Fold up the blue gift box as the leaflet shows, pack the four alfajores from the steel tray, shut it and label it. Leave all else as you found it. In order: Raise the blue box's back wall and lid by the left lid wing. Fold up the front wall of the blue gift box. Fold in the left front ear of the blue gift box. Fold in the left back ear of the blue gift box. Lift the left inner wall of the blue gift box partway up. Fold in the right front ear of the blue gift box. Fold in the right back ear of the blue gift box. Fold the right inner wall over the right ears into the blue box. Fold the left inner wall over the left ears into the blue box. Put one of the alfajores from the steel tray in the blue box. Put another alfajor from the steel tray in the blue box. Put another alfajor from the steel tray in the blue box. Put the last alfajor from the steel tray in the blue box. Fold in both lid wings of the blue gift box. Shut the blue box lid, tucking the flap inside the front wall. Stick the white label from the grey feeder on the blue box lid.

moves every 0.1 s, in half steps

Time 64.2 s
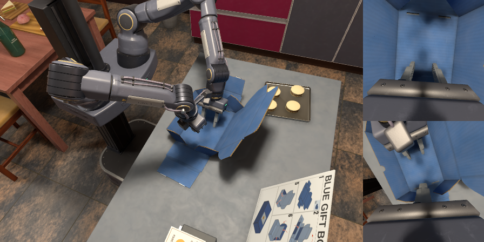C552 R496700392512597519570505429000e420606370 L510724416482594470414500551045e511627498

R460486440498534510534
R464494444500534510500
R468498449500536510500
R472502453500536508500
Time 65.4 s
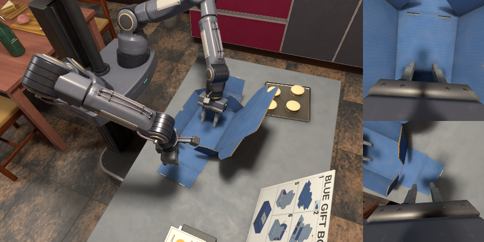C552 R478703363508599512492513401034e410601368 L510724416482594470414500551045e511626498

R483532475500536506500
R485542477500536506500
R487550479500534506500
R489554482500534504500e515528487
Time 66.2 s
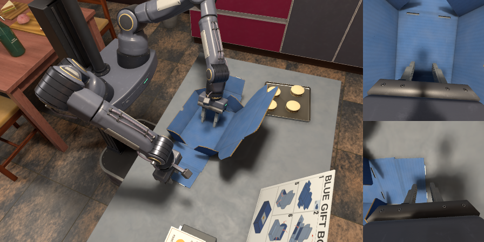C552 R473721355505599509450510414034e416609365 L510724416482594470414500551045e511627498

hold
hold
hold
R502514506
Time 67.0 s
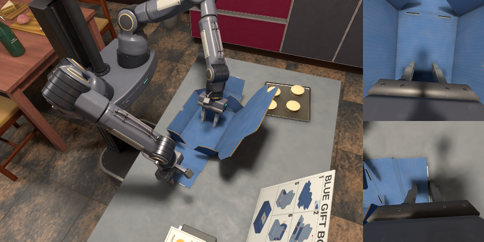C552 R474725357504600508449509414034e419611366 L510724416482594470414500551045e511627498

R507504514
R509502518
R509502518
R507496516504500498500
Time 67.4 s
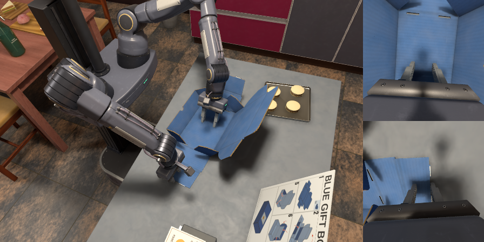C552 R475725358504600506449508414035e420610367 L510724416482594470414500551045e511627498

R507488516
R509480518
R511476520
R511472522504498496500
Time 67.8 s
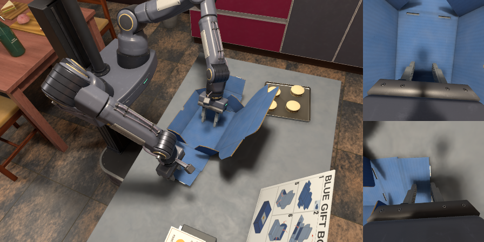C552 R475721359504600507449508415036e419608368 L510724416483594471414500551045e511626498

R511472522506498496500
R513470527508500496500
R517470531512500494500
R517470533516498491500
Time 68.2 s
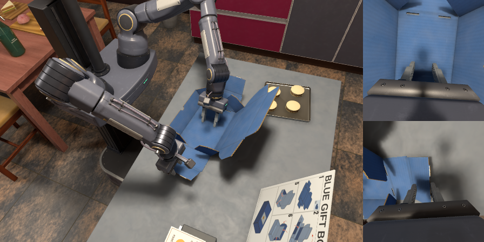C552 R477714361506599511449513415036e416605369 L510724416483594471414500551045e511626498

R515474529518498489500
R507478514518500489500
R494482494518500489500
R485494477516500491500
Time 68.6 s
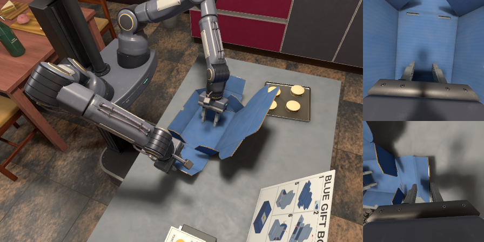C552 R477710362514596523451527417034e410605365 L510724416482594471414500551045e511627498

R479514469512500492500
R481538471510500492500
R485554475508500494500
R492552488506500496500
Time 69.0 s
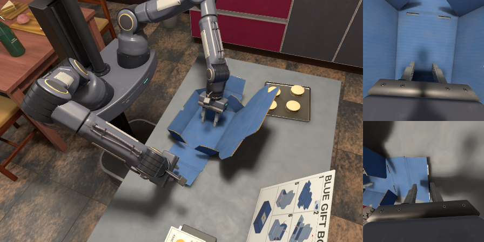C552 R474719356518594530452535420034e406613359 L510724416483594471414500551045e511627498

R498542500
R504524510502500498500
R507510516502500498500
R507496514502500498500
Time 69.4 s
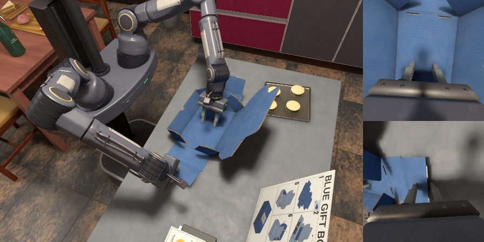C552 R475723358519593532453537420034e408617357 L510724416483594471414500551045e511627498

R508484512
R506476510502500498500
R508470512506500496500
R509470516510500494500
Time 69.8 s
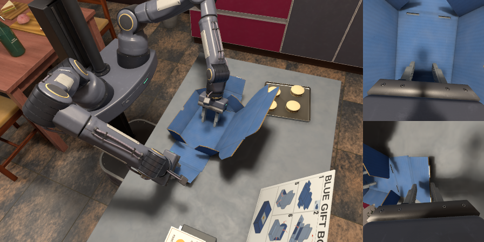C552 R476719360520592534453539421035e407615357 L510724416483594471414500551045e511627498

R511472520510500494500
R513474525508500494500
R515476527e496494502
R515482527500500500500e506490506
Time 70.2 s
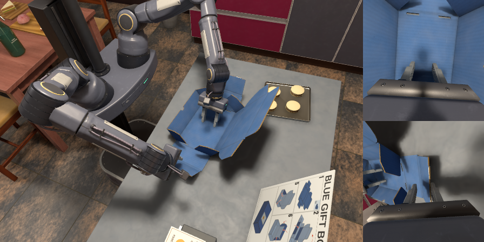C552 R479713364523589538454545423034e405613358 L510724416483594471414500551045e511627498

R513488525496500504500e513486513
R509494516
hold
hold
hold
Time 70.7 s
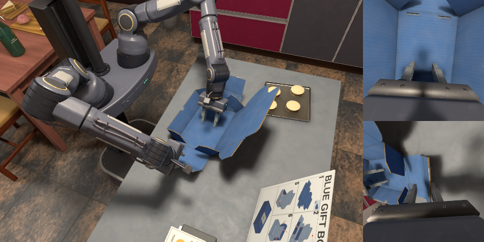C552 R480712367522591537454542422034e407612359 L510724416483594471414500551045e511627498

R500504504488500508466
R500510504477500513500
R502510504475500513500
R502508502480500511500
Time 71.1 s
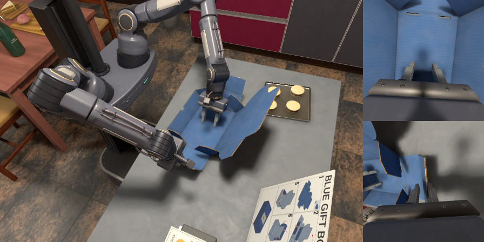C552 R480714367515596525451529418013e412608364 L510724416483594471414500551045e511627498

R502504502486500509500
R498504498492500506500
hold
R498498496498500502500
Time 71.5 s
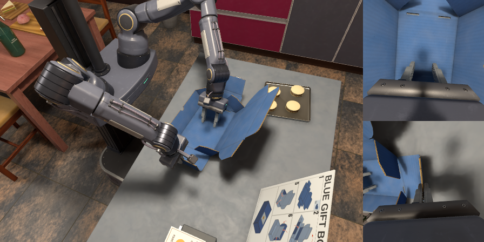C552 R481714368512598519450522416002e415606367 L510724416482594470414500551045e511627498

R498490498496500504500
R500480500492500506500
R502470506488500508500
R506460510484500509500
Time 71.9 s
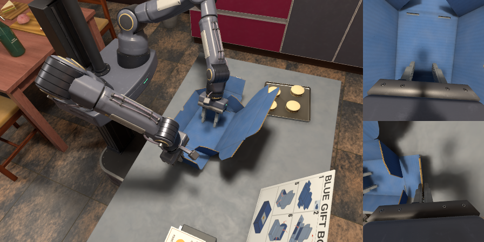C552 R481712368510598516450518416002e417603370 L510724416482594470414500551045e511627498

R511452520477500513500
R517446529471500517500
R523448537469500519500
R524454541469500519500
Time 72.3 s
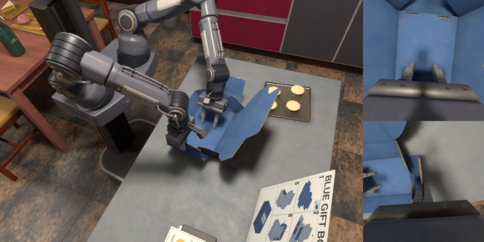C552 R485701376498600496448496414002e424596383 L510724415482594470414500551045e511627498

R526464545467500521500
R528474547465500521500
R530480549467500521500 L498528508
R530476549471500519500
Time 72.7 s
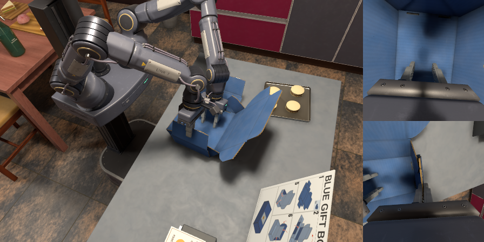C552 R491697386484595473451469419002e436597398 L510724415482594470414500551045e511627498

R519478533482500511500
R506484512496500504500
R491492486512500492500
R479494467523500487500 L498532508
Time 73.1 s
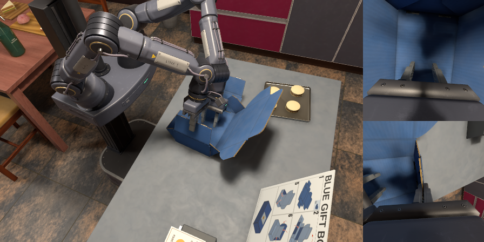C552 R493696388482594470452465420002e439597402 L510724415482594470414500551045e511626498

R474494459529500483500 L498528508
R476496461529500483500e443492430 L498518510
R477502465527500485500e451502436 L501494514
R477508467525500485500 L503468518502500498540
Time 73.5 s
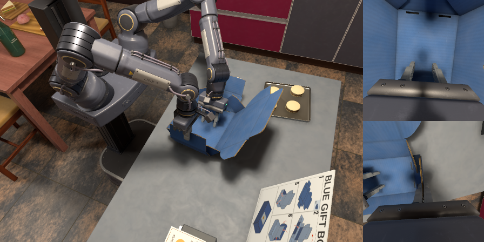C552 R488696380494599491450489414002e426595387 L510723416482594470414500551045e511626499

R481512477523502487500 L509440520504500496540
R487512485516502491500 L517424525506500496540
R492518492508500494500 L529418535510500494540
R496512498502500498500 L538422548512500492540
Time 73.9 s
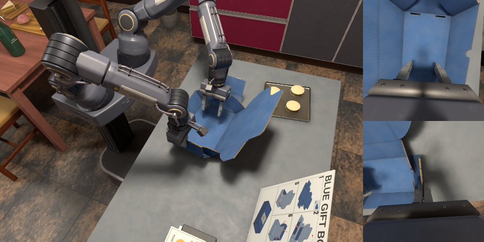C552 R486699376502600503449504414002e420596380 L514708422485596475414500551068e507615504

L540440554508500494540
L542460562504500498528
L545478570502500500500
L545486574
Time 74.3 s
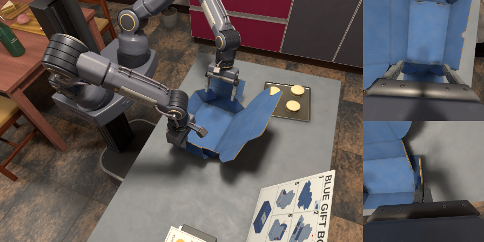C552 R486700376502600503449504414002e420596380 L524699435487597479414500551110e504609514

L530494551
hold
hold
hold
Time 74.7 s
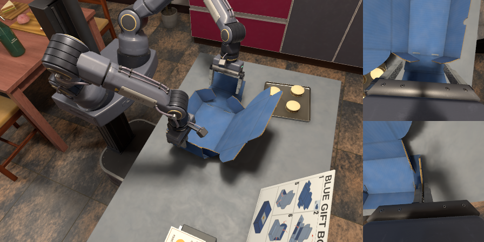C552 R486700376502600503449504414002e420596380 L528698441487597479414500551110e504609518

hold
L498498502
R498498502
R496498502 L496496500
R496498502
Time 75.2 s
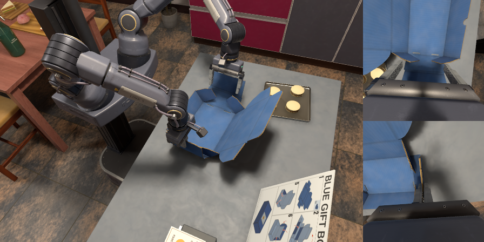C552 R486700376502600503449504414002e420596380 L527698441487597479414500551110e504609518

hold
hold
L492502500506500506500e510514490
L488504500512498512500
L490506500510498510500
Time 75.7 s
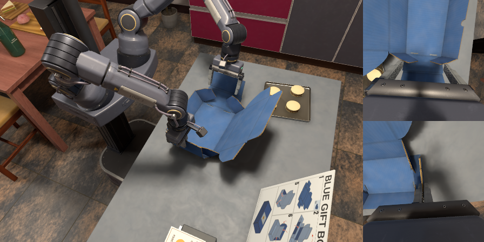C552 R485700376502600503449504414002e420596380 L526698441483597483414494551110e505611516

L492510500506500506500
R498498502 L496518502
L496526502
L494522504
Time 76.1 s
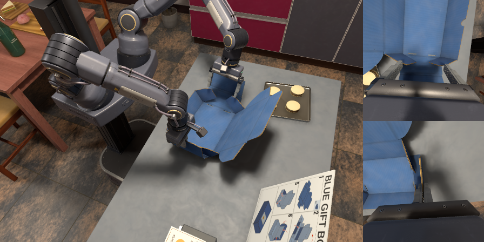C552 R485700376502600503449504414002e420596380 L526702441480597485414490550110e507613514

L492516504500500498500
L492514506496498492500
L494516504494498490500
L496514504494498492500
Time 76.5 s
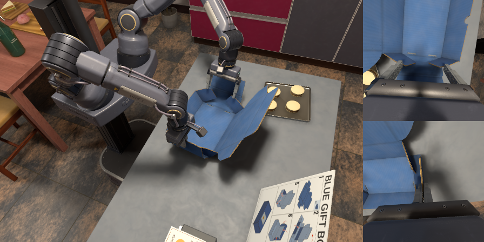C552 R485700376502600503448503415002e420596380 L525705441486597482413497550110e506611516

L496510502498500496478
hold
L494506498
L492508496502500498500
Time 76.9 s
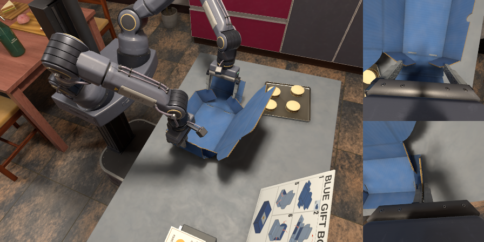C552 R485700376502600503448503414002e420596380 L524705441488598482413499550104e505611516

L492508492504500496463
L490506492506502496500
L490504492506502496500
L492504492506500496500
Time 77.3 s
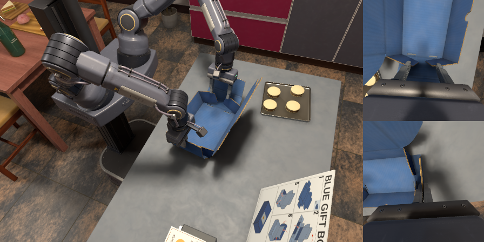C552 R485700376502600503448503414002e420596380 L523706440490598485414499550067e505610513

L492508492506502496481
L492510492504502496500
L494508492504502496500
L494510496
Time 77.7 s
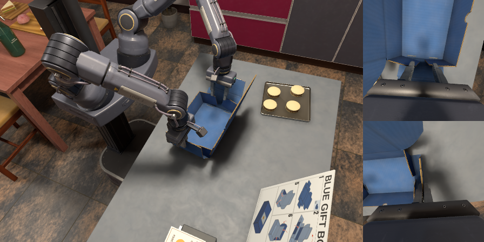C552 R485700376502600503448503414002e420596380 L522707438493599489414500551047e504610509

L494512496502500498484
L496514496502500498500
L498510498502502498500
L498512500
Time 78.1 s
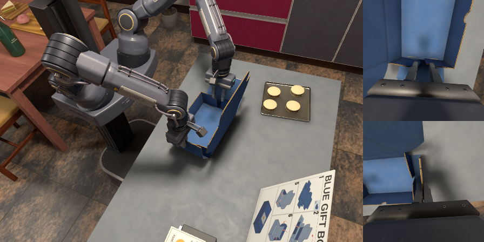C552 R485700376502600503448503414002e420596380 L522709437494599491414500551030e504610507

L498514502
L500516502
L500520502500500500500
L500524502
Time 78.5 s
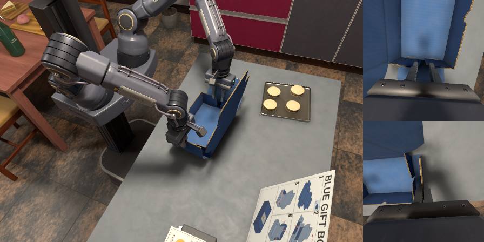C552 R485700376502600503448503415002e420596380 L522709437495599491414500551029e505610506

L500526502
L500526502
hold
hold
R496498496500500500520 L500526502500500502497
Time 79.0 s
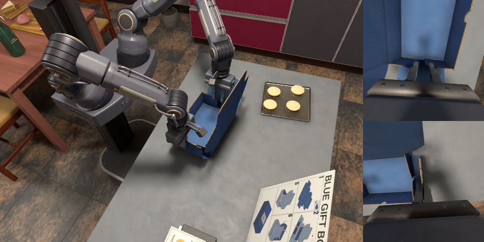C552 R485700376502600503448503415002e421596380 L522709437495599491414501551027e505611506

R494496492 L498528502
R492494490
R492488490500500500500 L498526502500500500504
R492474492 L498524504
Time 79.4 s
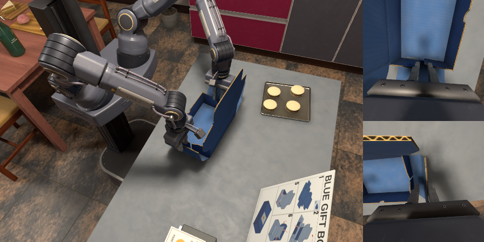C552 R484699374502600503448504415022e419596380 L522710437495599490414501551020e505611506

R494460492502500498500
R494456492504500498500
R491462484506500496500
R476480461508500496500
